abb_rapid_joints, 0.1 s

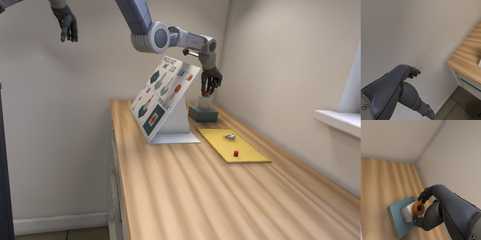R joints 17 44 -5 42 10 -49 -10, 674 -339 970, 0 0 -100, 99 -11 0, 42, tips 15 18 124, 23 75 125, 6 76 125, -10 40 66, -21 39 60. L joints 62 43 -93 131 11 -109 70, 386 199 1132, 0 0 -100, -91 -42 0, 96, tips 15 12 123, 21 -106 124, 4 -106 125, -13 -107 122, -28 -104 102. Torso joints 788. Base. Camera -421 -699 1184, 88 38 -30, 43 -90 12
T_ROB_R: MoveAbsJ [17.4,44.3,-4.9,41.7,9.9,-49.3,-10.4], vmax, fine, tool0;
T_ROB_R: g_MoveTo 42.1;
T_ROB_R: Set_thumb [15.4,18.4,124.0];
T_ROB_R: Set_index [23.4,75.4,125.4];
T_ROB_R: Set_middle [6.5,75.6,125.4];
T_ROB_R: Set_ring [-10.0,40.2,65.8];
T_ROB_R: Set_little [-21.1,39.4,59.5];
T_ROB_L: MoveAbsJ [61.8,43.2,-92.5,131.3,11.1,-108.7,69.7], vmax, fine, tool0;
T_ROB_L: g_MoveTo 96.0;
T_ROB_L: Set_thumb [15.1,12.0,123.1];
T_ROB_L: Set_index [21.1,-105.7,124.2];
T_ROB_L: Set_middle [4.0,-106.2,125.3];
T_ROB_L: Set_ring [-12.5,-106.9,121.5];
T_ROB_L: Set_little [-28.1,-104.4,102.2];
Set_torso [788.1];
Set_base [0.0,0.0,0.0];

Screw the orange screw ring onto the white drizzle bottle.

T_ROB_R: MoveAbsJ [9.0,43.7,3.9,42.6,-15.0,-51.0,21.2], vmax, fine, tool0;
T_ROB_R: g_MoveTo 42.0;
T_ROB_R: Set_thumb [16.1,18.1,124.0];
T_ROB_R: Set_index [23.3,75.2,125.3];
T_ROB_R: Set_middle [6.5,75.5,125.4];
T_ROB_R: Set_little [-21.5,39.2,58.9];
T_ROB_L: MoveAbsJ [61.7,43.2,-92.5,131.3,11.0,-108.7,69.7], vmax, fine, tool0;
Set_base [0.0,0.1,0.0];
